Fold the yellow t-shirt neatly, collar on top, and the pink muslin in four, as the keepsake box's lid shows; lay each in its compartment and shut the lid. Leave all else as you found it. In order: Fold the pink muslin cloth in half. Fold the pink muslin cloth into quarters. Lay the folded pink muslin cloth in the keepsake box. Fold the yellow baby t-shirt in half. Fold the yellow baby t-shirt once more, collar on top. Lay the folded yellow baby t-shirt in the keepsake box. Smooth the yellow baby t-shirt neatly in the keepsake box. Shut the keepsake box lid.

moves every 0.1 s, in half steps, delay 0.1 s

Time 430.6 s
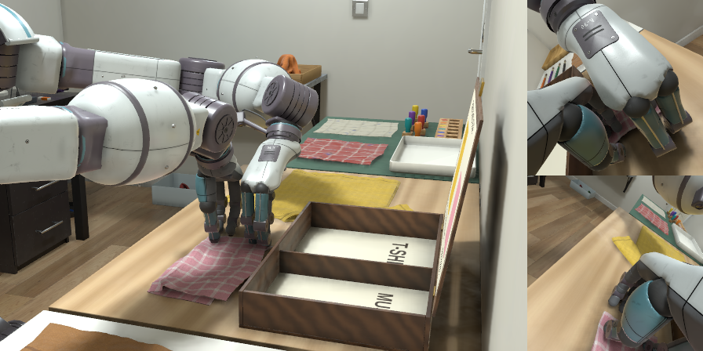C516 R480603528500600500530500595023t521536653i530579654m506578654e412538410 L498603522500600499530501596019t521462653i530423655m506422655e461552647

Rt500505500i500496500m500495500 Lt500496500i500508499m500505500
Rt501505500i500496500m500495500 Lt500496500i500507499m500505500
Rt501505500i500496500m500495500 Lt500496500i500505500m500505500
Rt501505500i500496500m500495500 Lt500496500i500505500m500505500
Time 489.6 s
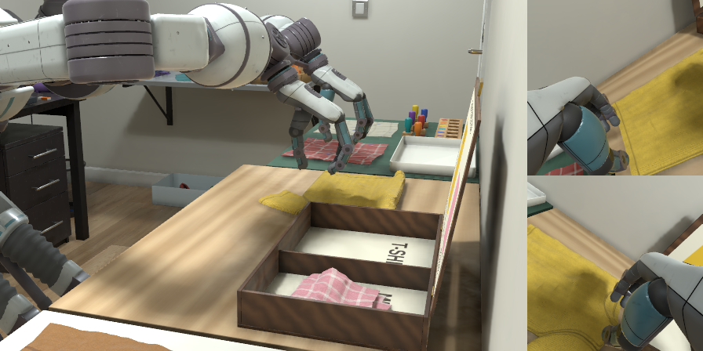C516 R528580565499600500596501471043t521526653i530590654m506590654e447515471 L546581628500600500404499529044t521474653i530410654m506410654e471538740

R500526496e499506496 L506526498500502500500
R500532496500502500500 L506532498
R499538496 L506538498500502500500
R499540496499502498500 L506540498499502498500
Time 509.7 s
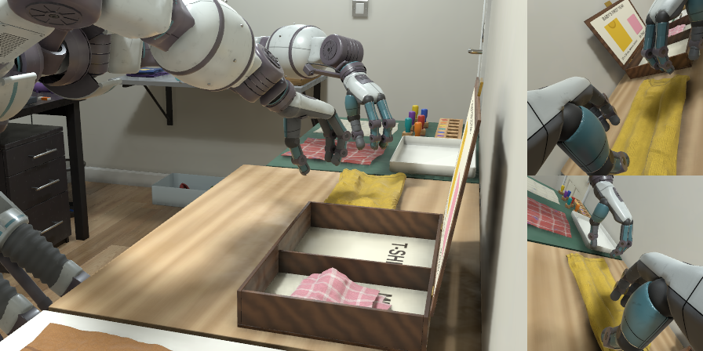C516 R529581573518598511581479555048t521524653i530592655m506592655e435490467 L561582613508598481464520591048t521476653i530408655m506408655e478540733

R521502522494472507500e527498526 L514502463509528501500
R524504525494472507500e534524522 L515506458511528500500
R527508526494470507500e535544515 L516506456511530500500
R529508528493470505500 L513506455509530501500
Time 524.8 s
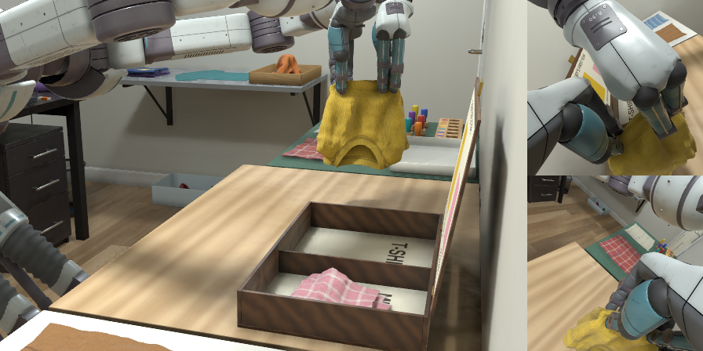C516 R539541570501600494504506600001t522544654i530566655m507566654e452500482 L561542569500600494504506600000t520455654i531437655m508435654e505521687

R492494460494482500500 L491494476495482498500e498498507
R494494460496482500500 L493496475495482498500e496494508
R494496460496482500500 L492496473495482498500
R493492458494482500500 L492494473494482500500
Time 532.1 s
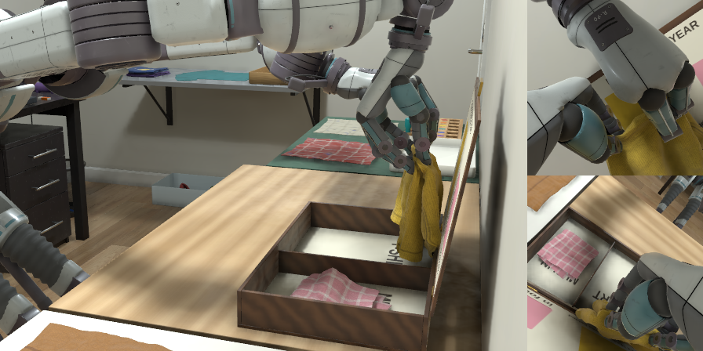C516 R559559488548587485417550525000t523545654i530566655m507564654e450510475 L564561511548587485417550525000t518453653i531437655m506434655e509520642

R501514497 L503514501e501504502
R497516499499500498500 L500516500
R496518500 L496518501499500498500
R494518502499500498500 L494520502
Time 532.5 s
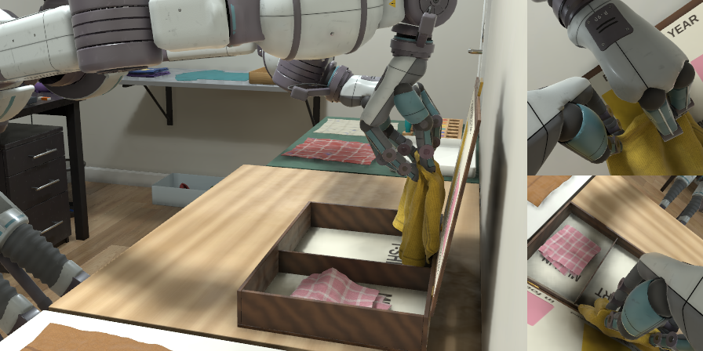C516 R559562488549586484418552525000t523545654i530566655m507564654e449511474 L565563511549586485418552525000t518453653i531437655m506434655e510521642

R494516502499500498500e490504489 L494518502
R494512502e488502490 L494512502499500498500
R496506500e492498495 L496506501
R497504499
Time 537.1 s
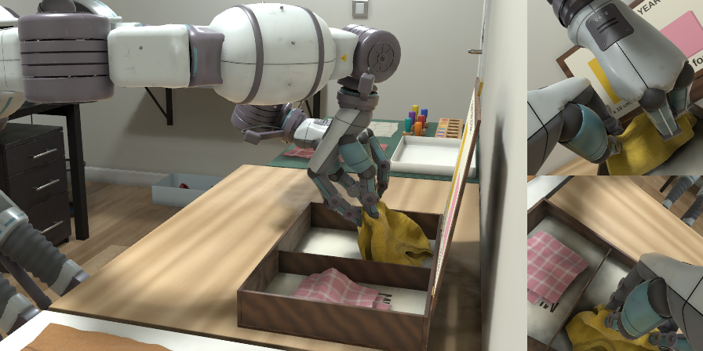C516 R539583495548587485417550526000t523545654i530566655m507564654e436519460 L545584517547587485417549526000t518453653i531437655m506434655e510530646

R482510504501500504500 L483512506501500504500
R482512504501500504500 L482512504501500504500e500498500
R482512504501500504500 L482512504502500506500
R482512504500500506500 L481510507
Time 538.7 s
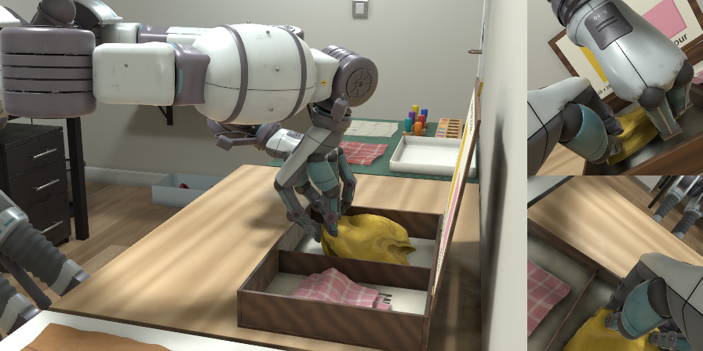C516 R524591499537592489412538528000t523545653i530566655m507564654e431523455 L530592522536593489411537528000t518453653i531437655m506434655e510533648

hold
R500500500
hold
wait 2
Rt503539482 L500498500501500502500t508462483i497527487
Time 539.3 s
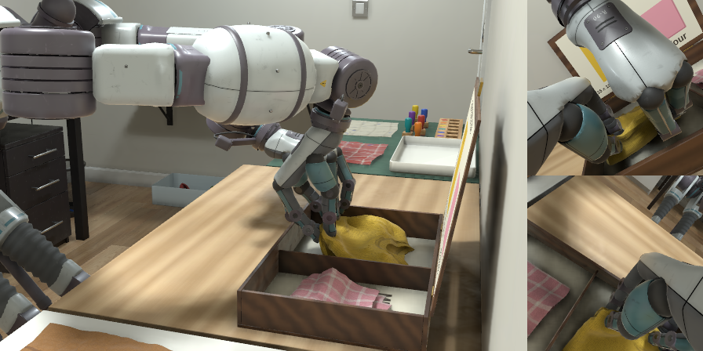C516 R524591499536593489412538528000t523545653i530566655m507564654e431523455 L529593522536593489411537528000t518453653i531437655m506434655e510533648

R499498498t502528488i499484492m500495496 Lt507473489i498516492m500507495
R499496498501500502500t499507497i499502498m499508500 L500498500t504495497i499497498m499494498
Rt498491500i500516501m499516501 L501498502t504511500i499483500m499485499
R500498500t498487500i500515500m500516501 Lt504515501i500480501m500485500
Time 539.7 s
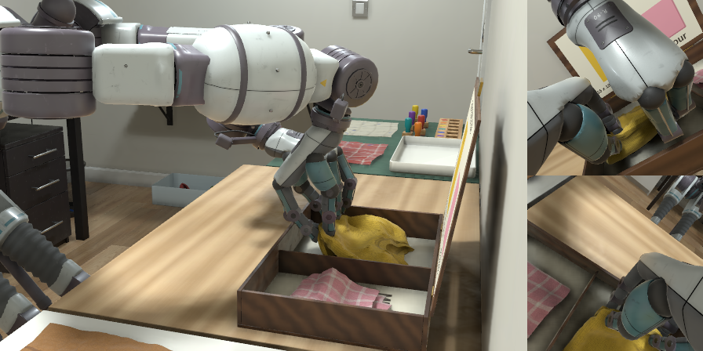C516 R524591499535593489411537528005t522546652i530571654m506572654e431523455 L529592522535593490411537528003t520453652i530431655m506428654e510533648

R500498500t499485501i500514500m500513501 L500496500t503516501i500483499m500488500
R500496500t500493500i500504499m500505500 L499496498501500502500t500507500i500494499m500496500
R500496500501498502500t500499500 Lt500501500i500501499
Ri500498500 L500498500
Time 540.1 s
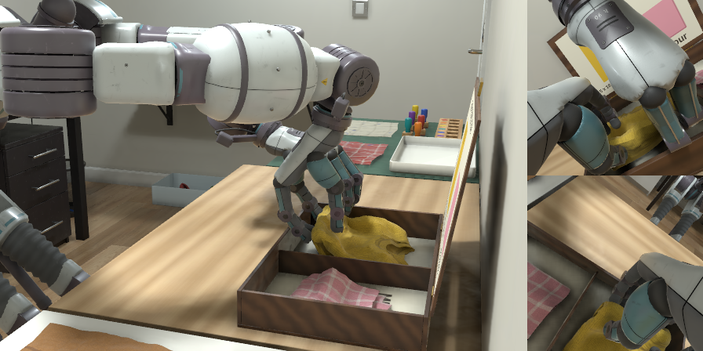C516 R524590499535593490411536528029t521533653i530583654m506582654e432523456 L529592522534593490411536528030t522467653i530417654m506417654e510532648

R501498502
Rm500499500
R500498500
hold
hold
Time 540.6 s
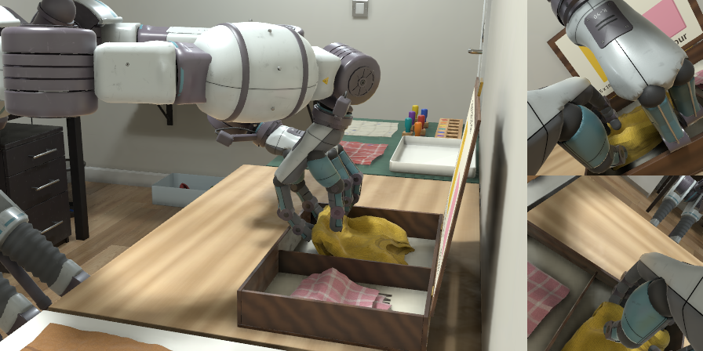C516 R524590499535593490411536527027t521534653i530582654m506582654e432523456 L529591522534593490411536528028t522466653i530418654m505418654e510532648

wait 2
R498486501499500503500e502504499 L500484500499500503500
R496470501499502503500e502498499 L498470501
R494460502e500486500 L495458504
R494452502501504504500e499476503 L492450503501502502500
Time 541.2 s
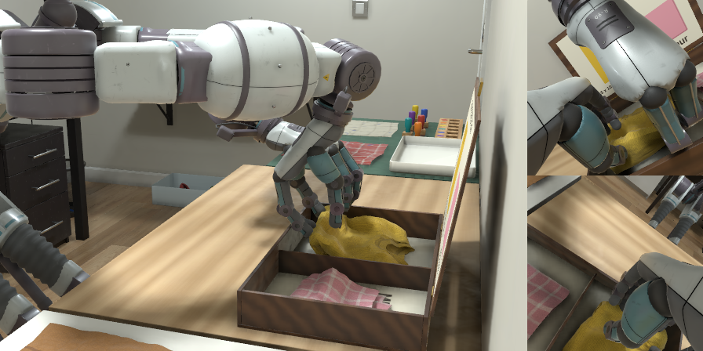C516 R523586499534594489411535528027t521534653i530582654m506582654e432522456 L529588522533594489410535528028t522466653i530418654m505418654e511531649

R488458502502516506500 L492458507502504506500
R487466500505526507500 L495468510503506508500
R487474494505532509500 L499476515503508509500
R488474490507534508500 L501476519503508509500
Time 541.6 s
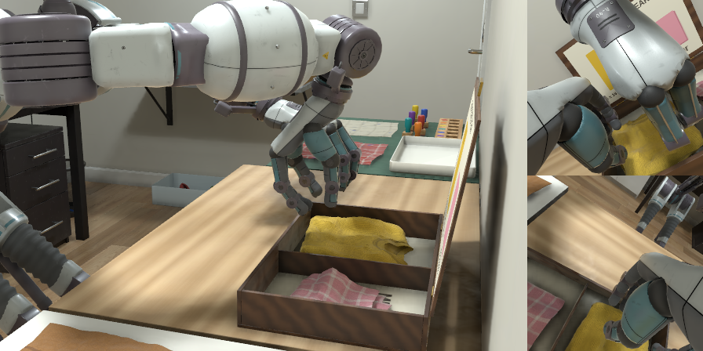C516 R521578500530595488413532537027t521534653i530582654m506582654e431520455 L528580524530595490410532530028t522466653i530418654m505418654e510527651

R484474487507534506500 L501476525503506509500
R479476484507532506500e477490485 L502478529503506508500e497480539
R479478482505532507500 L504482533503508508500
R480480480505532507500 L504482535503508509500
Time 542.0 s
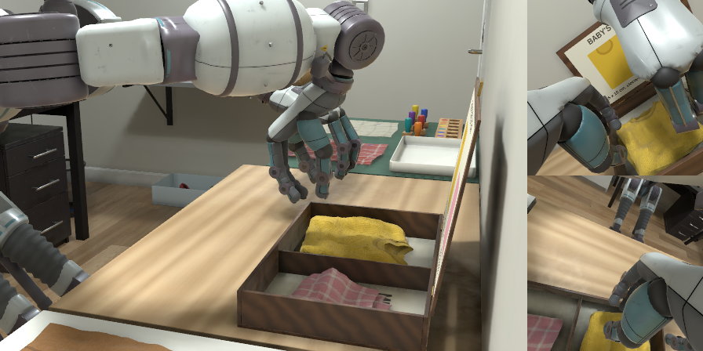C516 R517573497522597486423526559027t521534653i530582654m506582654e428519453 L528575528524597491410525536028t522466653i530418654m505418654e510524658

R480484480507532508500 L505486537503508509500
R480486480507534508500 L506486534503508509500
R480488480505534507500 L504488535503506509500
R479488482505532507500e468496482 L504488535503506508500e493488539
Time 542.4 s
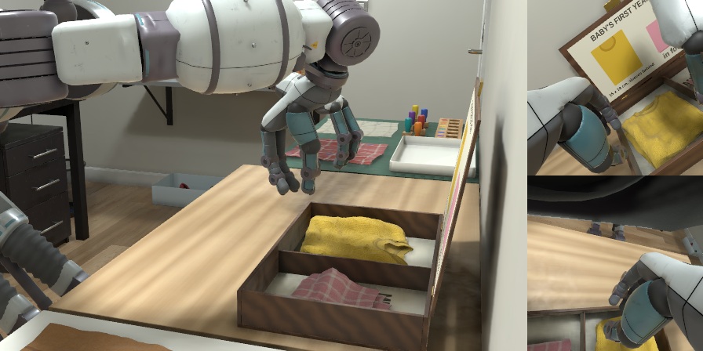C516 R512569492512598486441518578027t521534653i530582654m506582654e421519448 L529572537516598492411518542028t522466653i530418654m505418654e509522670

R477490485507532506500e463496480 L504490533503506508500
R478492487506532504500 L503490531503506508500
R478494487507532502500 L502490529502504506500
R479494489506534500500 L500492530504504505500
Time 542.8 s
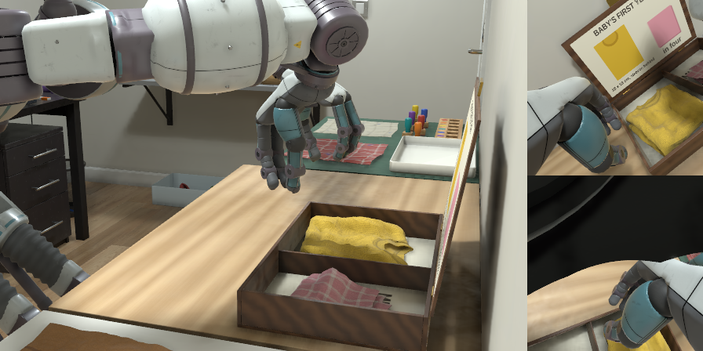C516 R508567490506599487458514590027t521534653i530582654m506582654e415518445 L529570543512599493412513546028t522466653i530418654m505418654e507520675

R479492489506534500500 L501492532504504505500
R477492489504534500500e447500477 L501490532
R475494490504534500500e445496478 L503492531501502504500
R475494490506532500500 L500492530502504506500
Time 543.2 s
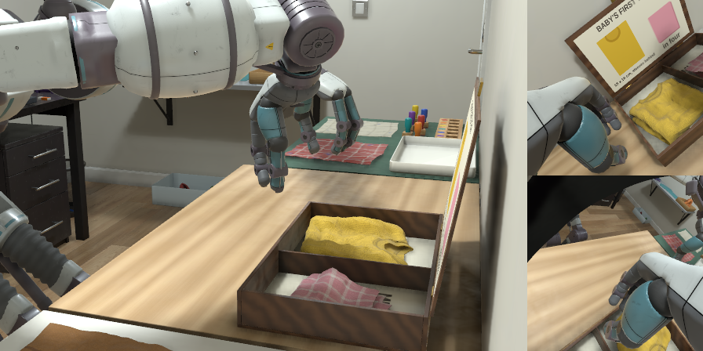C516 R502566487502599490484510598027t521534653i530582654m506582654e402519439 L529568550508600495413510548028t522466653i530418654m505418654e505519683

R475496490506532500500 L501494532504504505500
R477494489506534498500 L501492532504502505500
R475494490506534498500 L501494532504502505500
R473496491506534500500 L501494532501502504500e489490528
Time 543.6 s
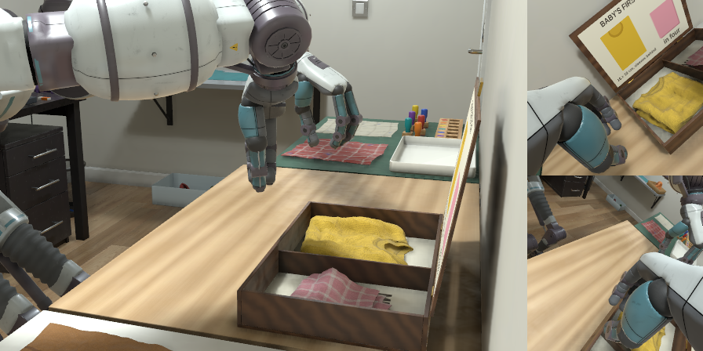C516 R497565485501600494509506599027t521534653i530582654m506582654e391521435 L529567557505600497414506550028t522466653i530418654m505418654e504519689

R474498493504532500500 L501496532501504504500e488494532
R474498493504532500500e444500487 L502496533502504506500e489500528
R476498494504530500500 L503496531504502505500e491502527
R479496495506528500500 L501496527503502503500e491494521
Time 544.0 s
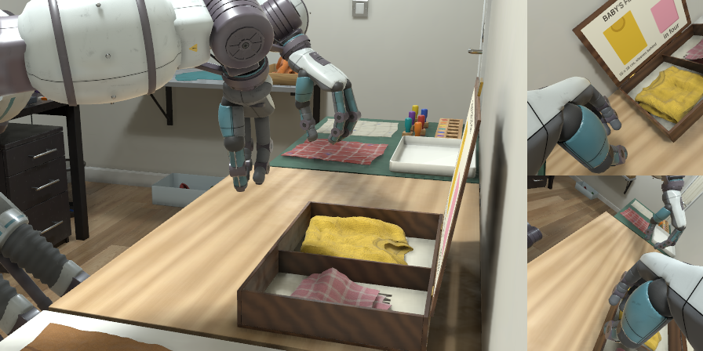C516 R492564484500600497529503596027t521534653i530582654m506582654e382521433 L529566563502600498415503552028t522466653i530418654m505418654e502519694

R481500494504522499500 L499500522
R485500495502516499500 L501500515501502502500
R493502498502508499500 L501502508
L501502504501500502500
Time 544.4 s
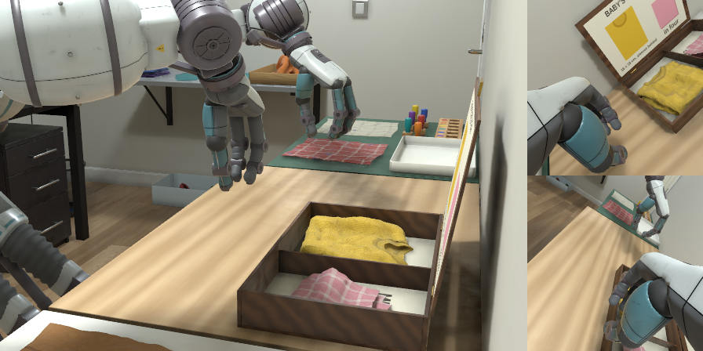C516 R488564483500600499545501589027t521534653i530582654m506582654e372522432 L529565568500600499416500554028t522466653i530418654m505418654e500518699

hold
hold
hold
hold
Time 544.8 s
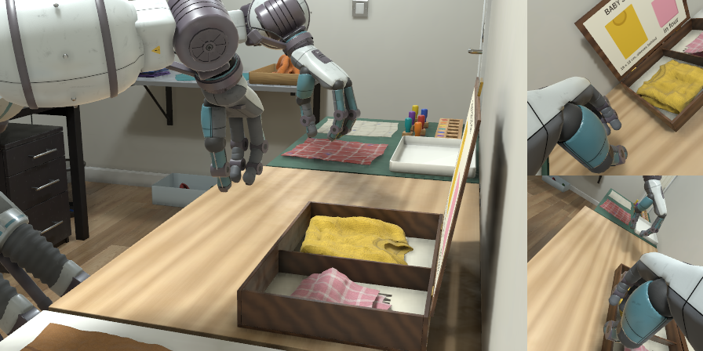C516 R488564483500600500546500589027t521534653i530582654m506582654e372522432 L529566568500600500416500554028t522466653i530418654m505418654e500518699

Rt506502501i500506501m500501501
Rt534516497i501528501m500516505
Rt558539483i504561490m499547505
Rt558561462i506574476m500583489
Rt529571448i506561470m501583473
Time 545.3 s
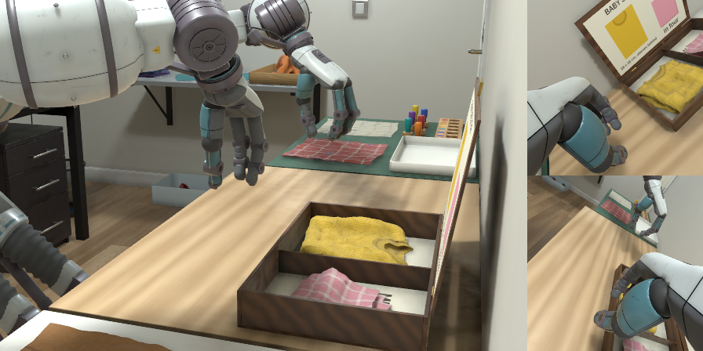C516 R488564483500600500546500589037t554548651i531610655m506600660e372522432 L529566568500600500416500554028t522466653i530418654m505418654e500518699

Rt495560452i504534477
Rt483536471i502516487m501523483
R500500500t490512491i501508492m500512488
Rt494504499i501505494
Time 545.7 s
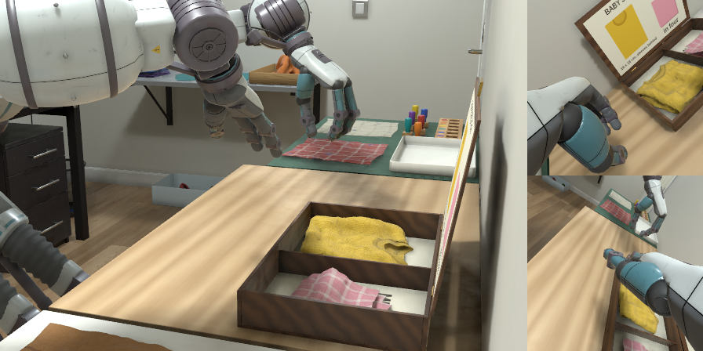C516 R488564483500600500546500589033t579623595i537672625m506682634e372522432 L529566568500600500416500554028t522466653i530418654m505418654e500518699

R502498499498500501500
R507494495492500503500t496502500i500502498
R514490493486498503500t500501499
R520490491482496504500
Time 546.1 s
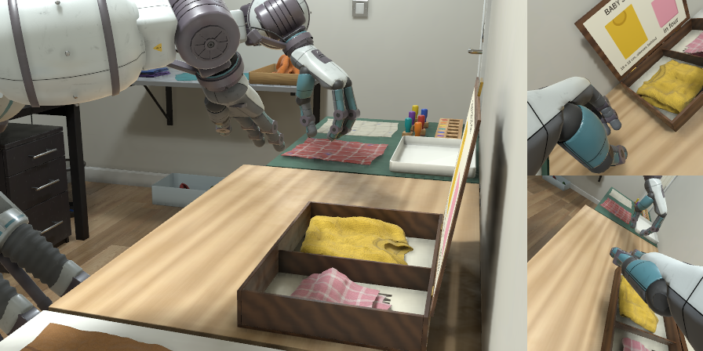C516 R489564483499600498546502589036t573627593i538677619m506689626e374521432 L529565568500600500416500554028t522466653i530418654m505418654e500518699

R524490489481496505500t501500499
R526488488477494506500t500501499
R526488488474494505500t498501500
R526492488474494505500t498501500
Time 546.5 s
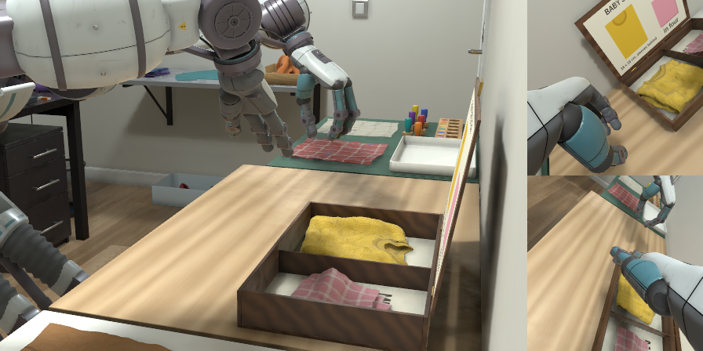C516 R494561479496598482542519589036t575627592i538678619m506689626e384517434 L529566568500600500416500554028t522466653i530418654m505418654e500518699

R526494488474494505500t501500500e544470516
R527494488474494505500t501500500
R526496488474494505500
R524498491474494505500
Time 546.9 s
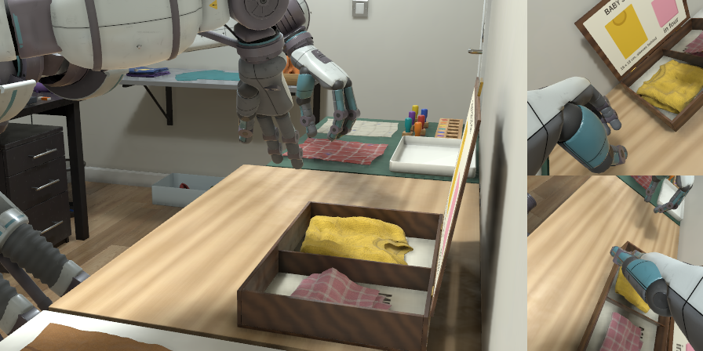C516 R499559476493593464537536586036t575627592i538678619m506689626e394511437 L529566568500600500416500554028t522466653i530418654m505418654e500518699

R524500491474494505500
R523500494474494505500
R523502494474496505500
R523502494474498505500
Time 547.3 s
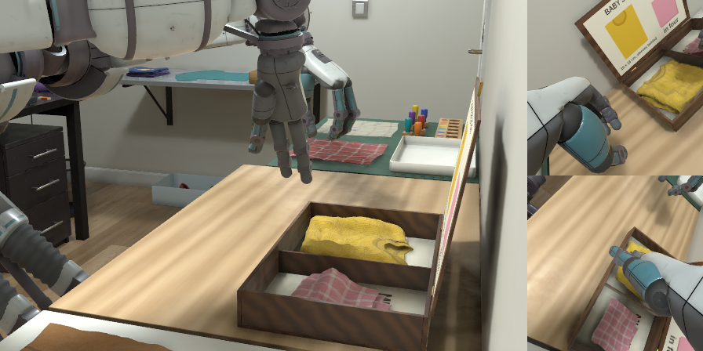C516 R503559473491586449532551580036t576627592i538678619m506689626e400509440 L529566568500600500416500554028t522466653i530418654m505418654e500518699

R523506494474500505500e538476522
R523510494476502505500
R521512494474502503500t498501500
R521516494474502503500
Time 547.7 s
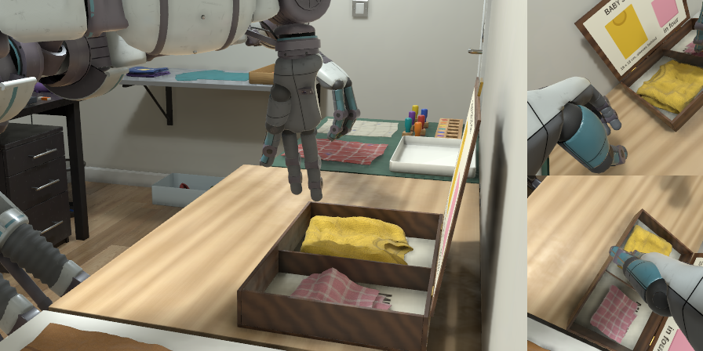C516 R509560471487573433530567568036t576627592i538678619m506689626e411504446 L529566568500600500416500554028t522466653i530418654m505418654e500518699

R520518497475502503500
R518518498478502504500t500500499
R516516498482502502500t501500500
R512514498484502502500t499501500
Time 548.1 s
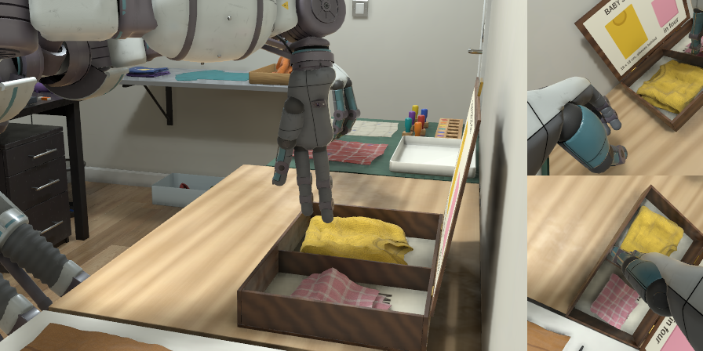C516 R512563470485561423529578556036t574627592i538678619m506689626e417503449 L529566568500600500416500554028t522466653i530418654m505418654e500518699

R508508497t498501500
R502504499496500501500
Rt497501500
Rt499500500
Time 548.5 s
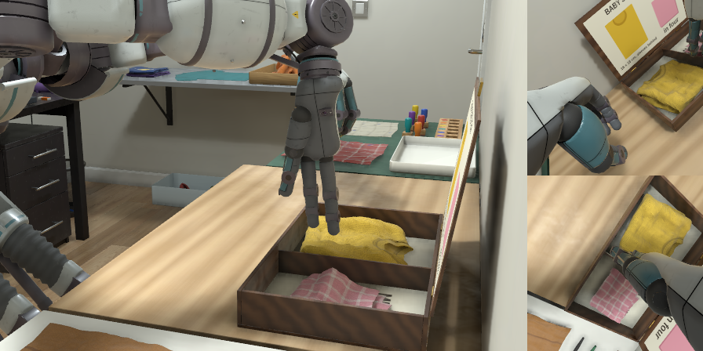C516 R514564469483555418529582549035t574628591i538678619m506689626e420503451 L529566568500600500416500554028t522466653i530418654m505418654e500518699

hold
R502502499
R502506495
R502508493501500502500
